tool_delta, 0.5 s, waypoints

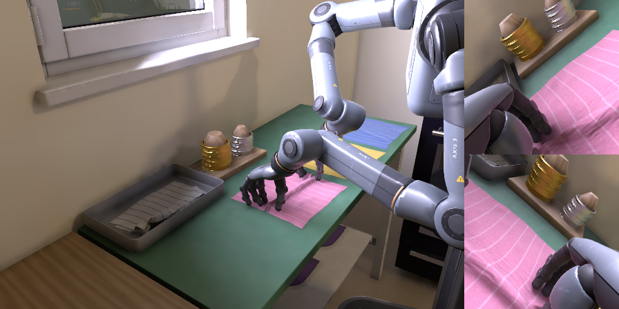R 206 547 1006, 2 100 -1, -80 2 60, 33, tips 17 10 124, 25 60 124, 6 60 124, -16 82 121. L 77 547 859, 0 100 0, 75 0 -66, 31, tips 16 -12 123, 25 -60 125, 6 -60 124, -16 -82 121. Base. Camera 1344, -1 43 90, 100 3 0

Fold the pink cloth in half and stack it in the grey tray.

R500499502501500500501t500500500i500501500m500501501r500500500 L500501503499500500478t503477500i500499500m500499501r500500500 B500500500
